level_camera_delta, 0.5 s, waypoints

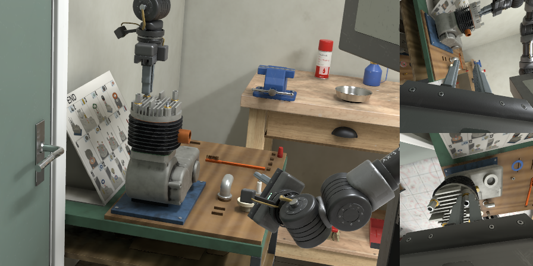R -101 422 1646, 0 100 0, 19 0 98, 12. L 153 511 1263, -35 9 93, 47 -84 26, 30. Base. Camera 1542, 2 31 95, 100 -8 0

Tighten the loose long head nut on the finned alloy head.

R499499500500500500510 L500500500500500499500 B500500501
